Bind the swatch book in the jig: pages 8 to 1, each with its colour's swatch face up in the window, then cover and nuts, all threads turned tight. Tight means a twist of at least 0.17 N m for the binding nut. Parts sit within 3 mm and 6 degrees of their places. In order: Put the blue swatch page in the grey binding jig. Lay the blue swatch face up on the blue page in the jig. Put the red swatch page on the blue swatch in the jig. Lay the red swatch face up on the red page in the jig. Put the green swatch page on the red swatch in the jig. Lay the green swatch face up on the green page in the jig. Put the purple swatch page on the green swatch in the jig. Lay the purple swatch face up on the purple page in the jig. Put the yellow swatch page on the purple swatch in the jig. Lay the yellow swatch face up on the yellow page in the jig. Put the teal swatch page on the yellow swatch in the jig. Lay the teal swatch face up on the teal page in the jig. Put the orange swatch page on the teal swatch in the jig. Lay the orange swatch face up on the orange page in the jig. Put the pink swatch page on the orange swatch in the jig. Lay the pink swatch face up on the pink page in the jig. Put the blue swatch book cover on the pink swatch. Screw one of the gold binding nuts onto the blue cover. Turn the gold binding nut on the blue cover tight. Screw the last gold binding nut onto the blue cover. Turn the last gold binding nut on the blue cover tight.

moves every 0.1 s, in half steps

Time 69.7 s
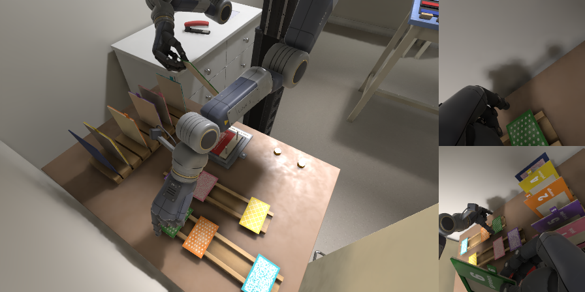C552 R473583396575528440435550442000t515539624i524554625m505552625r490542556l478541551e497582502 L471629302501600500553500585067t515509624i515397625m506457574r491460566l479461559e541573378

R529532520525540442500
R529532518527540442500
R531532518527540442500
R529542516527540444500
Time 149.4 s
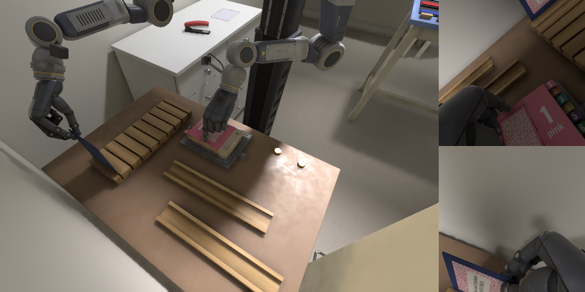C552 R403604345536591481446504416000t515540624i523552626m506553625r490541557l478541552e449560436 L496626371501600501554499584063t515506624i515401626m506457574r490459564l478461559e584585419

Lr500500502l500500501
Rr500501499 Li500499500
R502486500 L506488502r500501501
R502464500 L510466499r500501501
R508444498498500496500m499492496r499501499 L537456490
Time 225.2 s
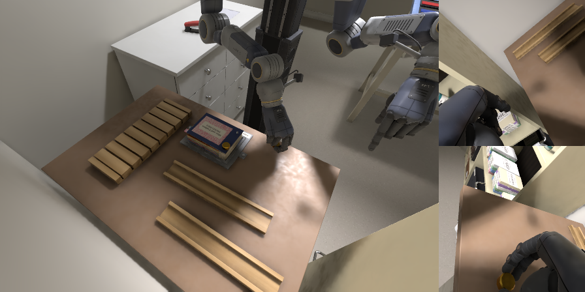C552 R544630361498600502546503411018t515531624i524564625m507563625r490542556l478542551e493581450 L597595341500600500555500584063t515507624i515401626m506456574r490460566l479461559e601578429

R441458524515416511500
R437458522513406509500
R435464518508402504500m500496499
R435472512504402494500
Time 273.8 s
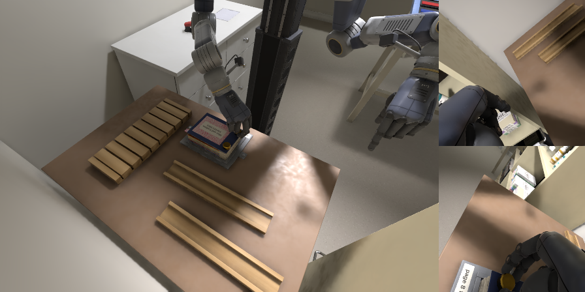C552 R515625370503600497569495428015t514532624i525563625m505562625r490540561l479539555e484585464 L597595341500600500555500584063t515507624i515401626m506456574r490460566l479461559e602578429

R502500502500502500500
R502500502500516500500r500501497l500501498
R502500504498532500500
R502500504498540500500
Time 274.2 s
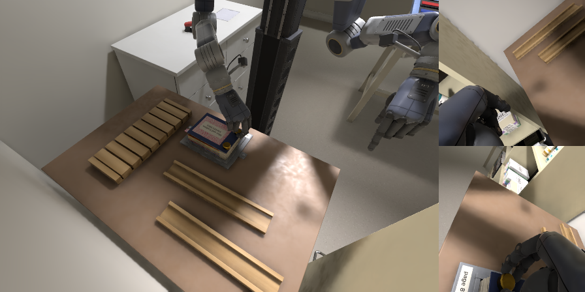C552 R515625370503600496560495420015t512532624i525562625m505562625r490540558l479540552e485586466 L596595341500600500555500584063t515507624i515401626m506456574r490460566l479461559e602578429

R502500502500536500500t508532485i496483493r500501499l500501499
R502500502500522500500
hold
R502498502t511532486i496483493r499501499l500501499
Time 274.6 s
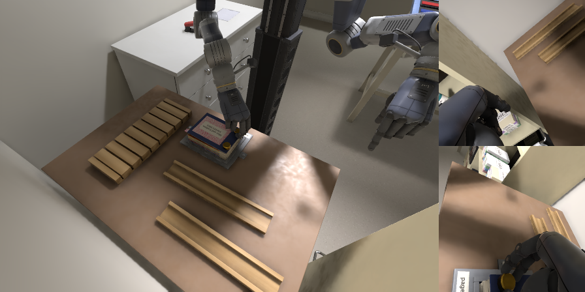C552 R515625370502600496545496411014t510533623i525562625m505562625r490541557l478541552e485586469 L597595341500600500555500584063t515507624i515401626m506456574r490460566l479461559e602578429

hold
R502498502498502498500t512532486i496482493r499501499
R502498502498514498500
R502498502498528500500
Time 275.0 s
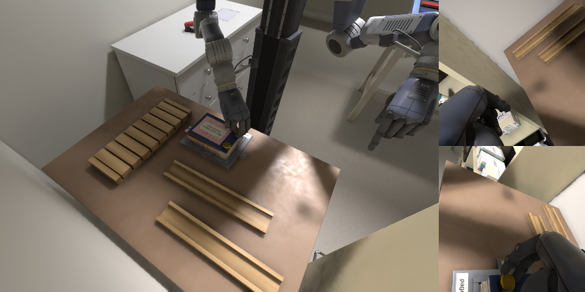C552 R515625370502600496538495408014t511533624i526561625m505562625r489542556l478542551e486586470 L596595341500600500555500584063t515507624i515401626m506456574r490460566l479461559e602578429

R502498502500532500500t512533485i495482493r500501500
R502498500500530498500
R502498500498518500500
hold
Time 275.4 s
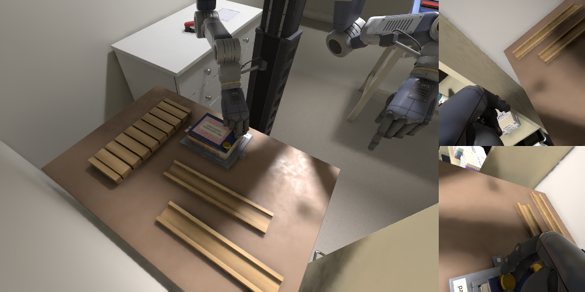C552 R515625370500600496523496403014t510533623i526561625m505562625r490543556l478542551e486587471 L597595341500600500555500584063t515507624i515401626m506456574r490460566l479461559e602578429

Rt515533485
hold
R502498500498506498500
R502498500498520498500t516533485i495481492
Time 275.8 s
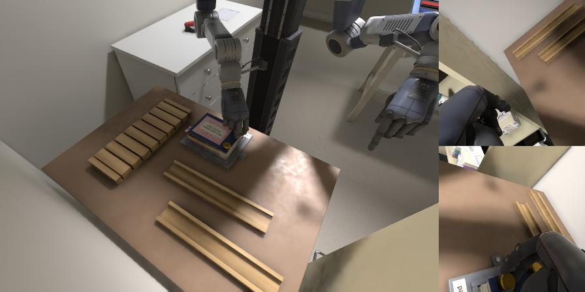C552 R515625370501600496519496402014t510533623i526562625m505561625r490543556l478542551e486587471 L597595341500600500555500584063t515507624i515401626m506456574r490460566l479461559e601578429

R502498500498528500500
R502498500498520500500
Rt517533485i494480491
R502498500
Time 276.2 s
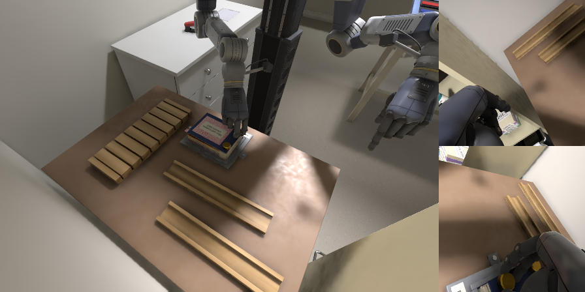C552 R515625370500600496508496400014t511533623i526561625m505561625r490543556l478542551e487587471 L597595342500600500555500584063t515507624i515401626m506456574r490460566l479461559e601578429

hold
Rt513524491i495485494m500488495
Rt504507498i499495499m500497499
Rt499499500i501500500m500501500
Rt500498500i501502500m500502500
Rt500498500i500504500m500503500
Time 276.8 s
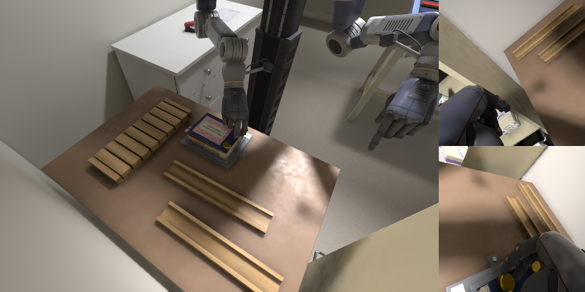C552 R515625369500600495508495400018t511530624i526563626m505563625r490543556l478542551e487587471 L597595341500600500555500584063t515507624i515401626m506456574r490460566l479461559e602578429

Rt501496500i500505500m500504500
Rt503492500i499507500m501508500r500499502l500500503
Rt505492500i498505500m501506500r500498506l500499504
Rt505493501m501503500r500499504l501497506
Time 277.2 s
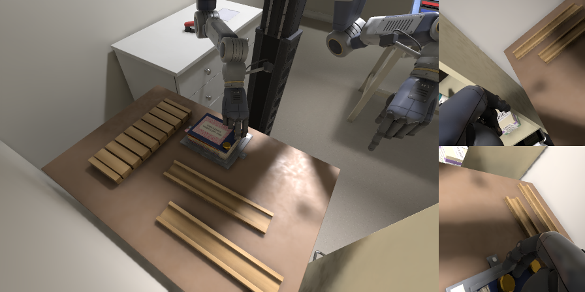C552 R515625369500600495508495400032t513524624i525570626m505570625r490542558l478542553e487587471 L597595341500600500555500584063t515507624i515401626m506456574r490460566l479461559e602578429

Rt504495501r501497504l501499503
Rr500498504
Rt502498500l500500502
R500500504t501500500r500500502
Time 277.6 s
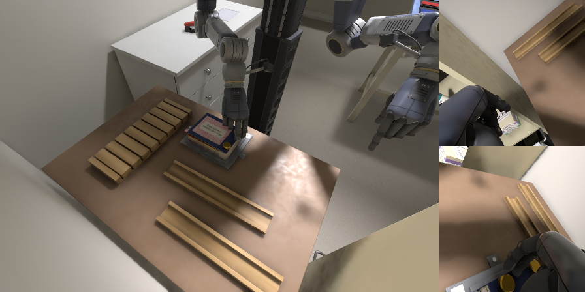C552 R515625369500600495508495400036t516520624i524571626m506571625r490539564l478540557e487587471 L597595341500600500555500584063t515507624i515401626m506456574r490460566l479461559e602578429

R500498504r500501501
R500496504t501501500r500501501l500500501
R500486502t500502500r500501501
R498474504500502500500t499502500
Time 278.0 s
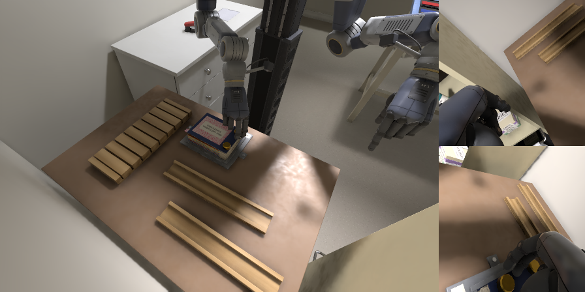C552 R515624370500600495508495400035t517521624i524571626m506571625r490540565l478540559e487587471 L597595341500600500555500584063t515507624i515401626m506456574r490460566l479461559e602578429

R493460516502506500500t498502500r500500501l501499501
R484448535502512500500
R474438560502520500500i499500500
R465432578504526500500
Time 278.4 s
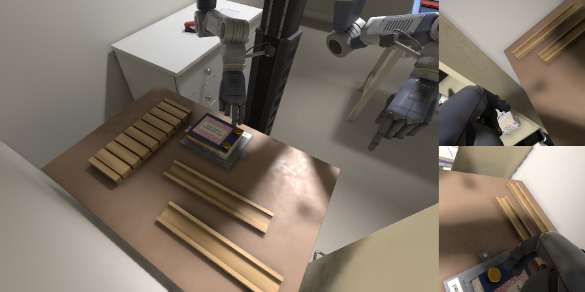C552 R512613377500600496499496400033t515523624i524571626m506571625r490540566l479539560e487587475 L597595341500600500555500584063t515507624i515401626m506456574r490460566l479461559e601578429

R465428584504528500500
R470430576504526500500
R477452557504520500500
R484476537504514500500
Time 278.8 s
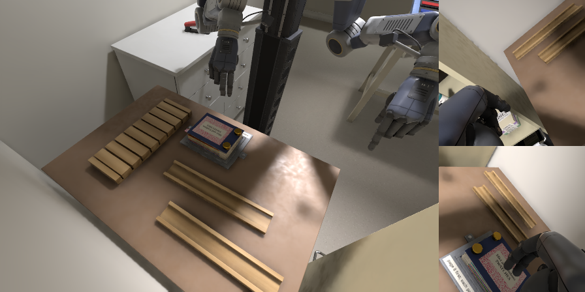C552 R505599392500600498480498402033t515523624i523571626m506571625r490540566l479539560e487587483 L597595342500600500555500584063t515507624i515401626m506456574r490460566l479461559e602578429

R491490519
hold
hold
hold
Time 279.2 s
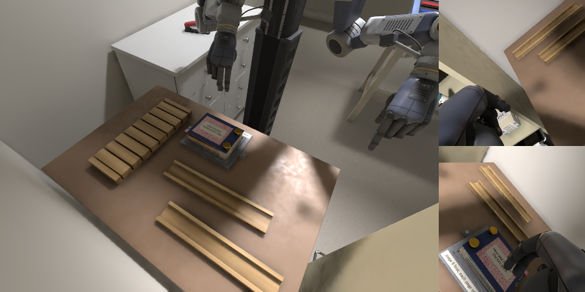C552 R504598394500600500477500403033t515523624i523571626m506571625r490540566l479539560e487587484 L597595341500600500555500584063t515507624i515401626m506456574r490460566l479461559e602578429

hold
hold
hold
hold
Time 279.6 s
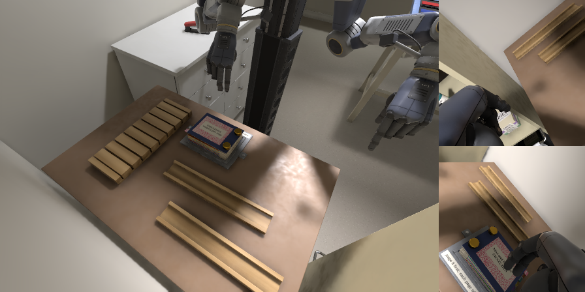C552 R504598394500600500477500403033t515523624i523571626m506571625r490540566l479539560e487587484 L597595341500600500555500584063t515507624i515401626m506456574r490460566l479461559e602578429

hold
hold
hold
hold
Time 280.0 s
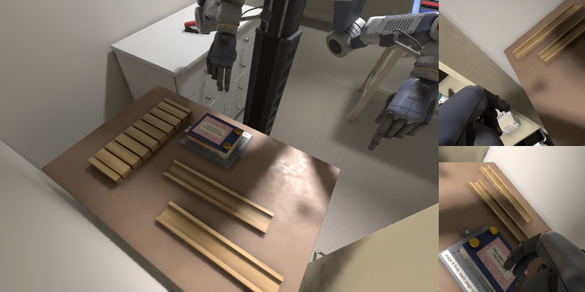C552 R504598394500600500477500403033t515523624i523571626m506571625r490540566l479539560e487587484 L597595341500600500555500584063t515507624i515401626m506456574r490460566l479461559e602578429

done
